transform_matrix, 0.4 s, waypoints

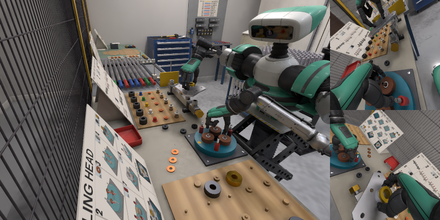R 406 -167 155, 0 1 -100, 90 44 0, 39, tips 16 19 124, 24 73 125, 7 74 125, -10 43 55, -22 42 51. L 397 80 50, 1 0 -100, -49 87 0, 40, tips 15 -9 124, 15 -84 125, 6 -43 74, -10 -40 66, -21 -39 60. Base. Camera 805 591 480, -29 -83 -48, -95 32 1
right matrix: -0.442 0.897 0.003 0.406 0.897 0.442 0.006 -0.167 0.004 0.005 -1.000 0.155; gripper: 0.039; thumb: 0.016 0.019 0.124; index: 0.024 0.073 0.125; middle: 0.007 0.074 0.125; ring: -0.010 0.043 0.055; little: -0.022 0.042 0.051
left matrix: -0.872 -0.490 0.005 0.397 -0.490 0.872 0.004 0.080 -0.007 0.001 -1.000 0.050; gripper: 0.040; thumb: 0.015 -0.009 0.124; index: 0.015 -0.084 0.125; middle: 0.006 -0.043 0.074; ring: -0.010 -0.040 0.066; little: -0.021 -0.039 0.060
base: 0.000 0.000 0.000

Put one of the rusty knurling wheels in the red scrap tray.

right matrix: -0.442 0.897 0.003 0.406 0.897 0.442 0.006 -0.167 0.004 0.005 -1.000 0.157; gripper: 0.024; thumb: 0.019 0.052 0.113; index: 0.022 0.056 0.121; middle: 0.007 0.058 0.120; ring: -0.010 0.044 0.055
left matrix: -0.871 -0.490 0.005 0.397 -0.490 0.871 0.004 0.080 -0.007 0.001 -1.000 0.051; gripper: 0.014; thumb: 0.016 -0.027 0.123; index: 0.017 -0.065 0.123; middle: 0.006 -0.043 0.071; ring: -0.010 -0.040 0.063; little: -0.020 -0.039 0.057
